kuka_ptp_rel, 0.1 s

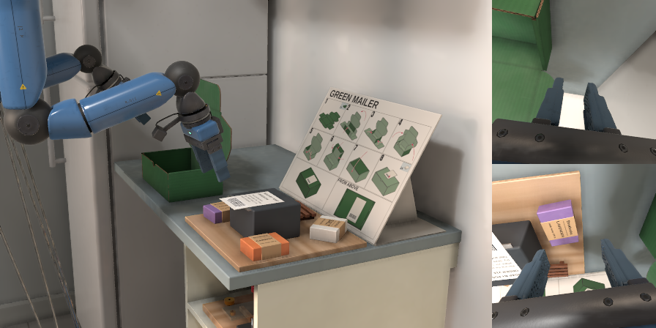R joints 10 -6 116 5 -91 -13, 459 -261 959, 33 3 -94, -8 100 0, 71. L joints -7 -23 130 -5 -67 8, 426 190 1002, 64 0 -77, 0 100 0, 30. Torso joints 798. Base. Camera -56 -1518 1350, 41 87 -27, 90 -43 0

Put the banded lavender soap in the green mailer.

R: PTP_REL {A1 0.42, A2 -0.04, A3 -0.02, A4 0.18, A5 -0.08, A6 -0.44}
L: PTP_REL {A1 0.21, A2 -0.21, A3 0.12, A4 0.23, A5 0.22, A6 -0.20}
